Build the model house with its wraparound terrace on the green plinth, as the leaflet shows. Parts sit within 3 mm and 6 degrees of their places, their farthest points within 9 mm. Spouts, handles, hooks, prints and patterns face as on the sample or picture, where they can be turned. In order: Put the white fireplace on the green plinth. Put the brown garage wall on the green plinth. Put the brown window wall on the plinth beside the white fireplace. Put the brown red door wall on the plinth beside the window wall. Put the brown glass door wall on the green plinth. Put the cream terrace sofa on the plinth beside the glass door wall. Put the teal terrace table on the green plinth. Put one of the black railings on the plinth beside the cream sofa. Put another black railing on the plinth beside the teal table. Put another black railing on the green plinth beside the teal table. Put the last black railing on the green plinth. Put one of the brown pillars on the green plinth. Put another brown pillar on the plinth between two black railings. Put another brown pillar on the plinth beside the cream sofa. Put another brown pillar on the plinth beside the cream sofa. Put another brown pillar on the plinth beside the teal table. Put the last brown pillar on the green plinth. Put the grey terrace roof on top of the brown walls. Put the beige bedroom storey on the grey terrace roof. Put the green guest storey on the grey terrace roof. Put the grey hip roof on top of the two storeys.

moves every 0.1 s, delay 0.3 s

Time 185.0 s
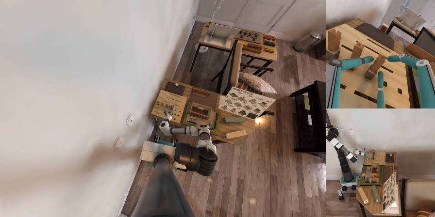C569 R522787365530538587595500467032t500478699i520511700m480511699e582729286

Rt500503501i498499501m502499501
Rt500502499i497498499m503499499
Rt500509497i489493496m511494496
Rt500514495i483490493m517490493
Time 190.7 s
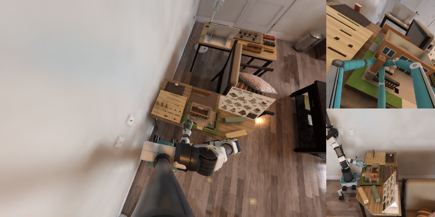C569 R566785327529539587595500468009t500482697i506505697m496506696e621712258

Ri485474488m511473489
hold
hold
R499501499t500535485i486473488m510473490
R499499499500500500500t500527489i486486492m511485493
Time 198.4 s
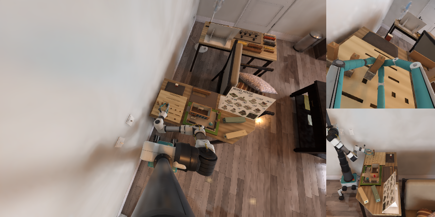C569 R509778369531538587594500467011t500481699i506505697m494505696e572732287

R540472473t500524491i497483496
R552473465500499500500
R558475461500499500500e564480475
R561479460e566477471
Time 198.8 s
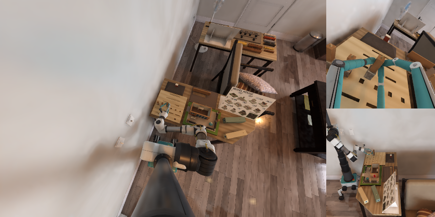C569 R513773367530538587595500467011t500481699i506504696m494505696e580730285

R562481460500499500500t500525491m503484496e565473467
R562483459e564471463
R562484459
R562484458500499500500
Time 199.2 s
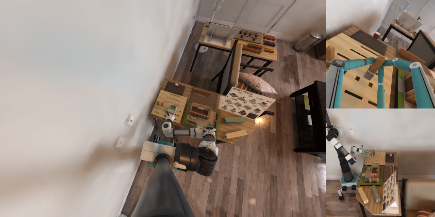C569 R531766356529538588595500469010t500480699i506504696m493504696e600724277

R562485458
R562485459
R561487459
R560490460500499500500
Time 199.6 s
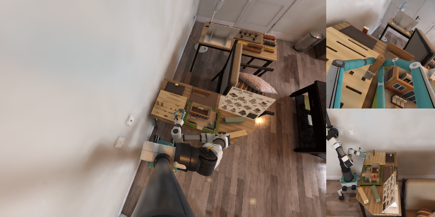C569 R550761343527539588595501470010t500481699i506504697m494504696e618713264

R559495461
R556504462
R552514465500499500500e524451459
R544526470
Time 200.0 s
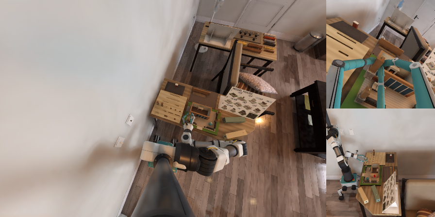C569 R569758331526539588596501471010t500481699i506504697m494504696e633697248

R535535477i498484496m502484496
R523539484
R513537490
R505526495
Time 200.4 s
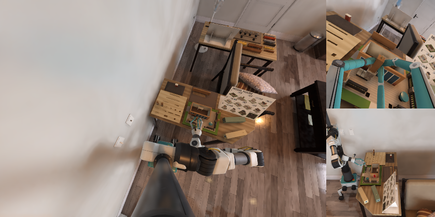C569 R584763322525539589596501472010t500481699i506504697m494504696e638686238

hold
hold
hold
hold
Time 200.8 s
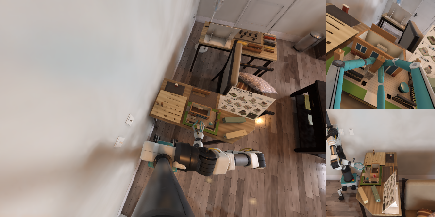C569 R589774318525539589596501472010t500481699i506505697m493504696e637689238

hold
R499502500499500499500
R499507500499499498500
R499515500
R499521500t500526490i499484496
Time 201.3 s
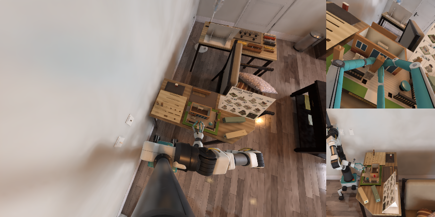C569 R589775318525539588596501472010t500481699i506505697m494504696e637689239

R499520500499500499500
R499515500
R499509499
R499506499t500527490i498483496m503483496
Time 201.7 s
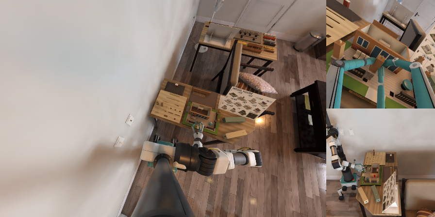C569 R589780319525539588596499473010t500481698i506505697m494505696e635692240

R499504499
R499504499t500535485i493480493m508480493
R498505499500503500500t500539482i487476489m513477490
R498507499500506500500t500536484i486475489
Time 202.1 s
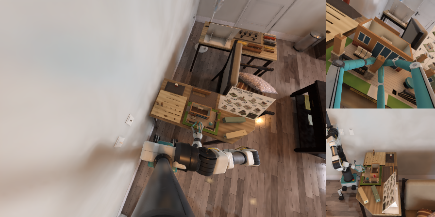C569 R589783319526540588596499473010t500481698i506505697m494505696e635694241

R498508499500506500500t500536484m513475489
R498508499i487475489m511475490
R499507499
Ri488474489m510475490
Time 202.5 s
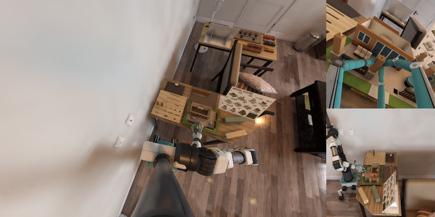C569 R590784319529539587595499469009t500481698i506505697m495505696e634696242

R500504499
Ri489474490m508475491
hold
hold
R499501500e500498503
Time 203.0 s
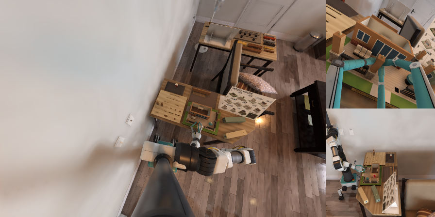C569 R590785319530539587594499467009t500481698i507504697m496505696e633698242

R499499500500500500500t500528489i487487493m510487494
Rt500510497i497493498m502493498
Rt500499500i501500500m499500500
Rt500498500i502499500
Rt500498500i502500500m498500500
Rt500498500i502500500m497500500
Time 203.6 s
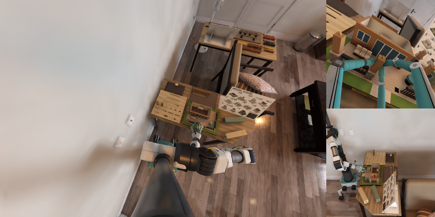C569 R590785319530539587594500467011t500481698i506506697m495506696e633698243

Rt500495501i508503501m492503501
Rt500490501i518508502m481509502
Rt500492501m483508502
Rt500497500i508505501
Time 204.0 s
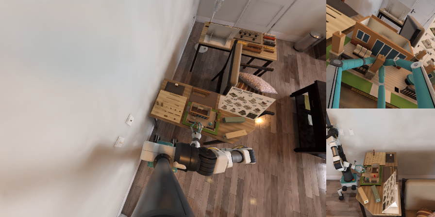C569 R589785319530539587594499467017t500477698i509507697m493507696e633698243

Rt500502500m497501501
hold
hold
hold
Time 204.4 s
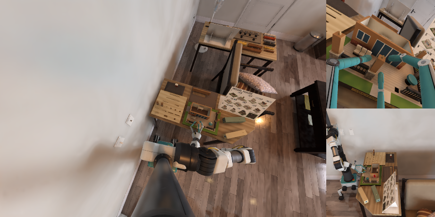C569 R589785319530539587594499467047t500469699i525515699m475515699e632698243

R496495492
R493489484
R492480480
R490471483
R486464493
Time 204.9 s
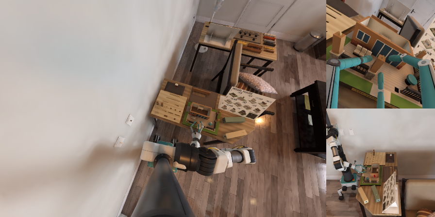C569 R589784317530539587594499467046t500471699i525515699m475515699e633698242

R477461505t500502500i499499500m502499500
R463465518t500503499i495497499m505497499
R450473528t500501500i499499500m501499500e485526526
R440484534t500504500i495497499m505497499e474540537
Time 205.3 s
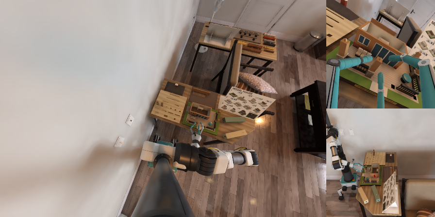C569 R585775314530539587594499467045t500471699i525515699m475515699e634695240

R435493537t500500501i502501501m498501501
R434500538501500500500i502501501
R433504537
R434507537t500499500
